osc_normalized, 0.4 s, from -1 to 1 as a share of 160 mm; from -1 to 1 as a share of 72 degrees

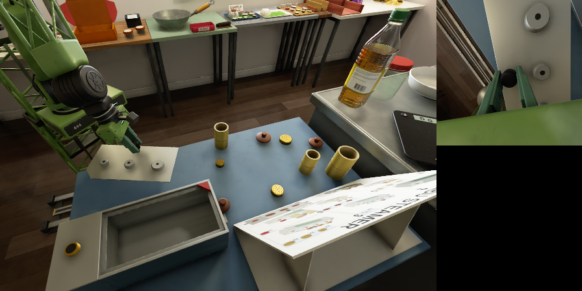R 667 -78 1017, 26 17 -95, 54 -84 -1, 26. Base. Camera 1141 -322 1508, -37 58 -72, 85 53 -1

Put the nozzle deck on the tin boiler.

[0.044, -0.043, 0.209, 0.002, 0.003, -0.190, 0.97, 0.000, 0.000, 0.000]
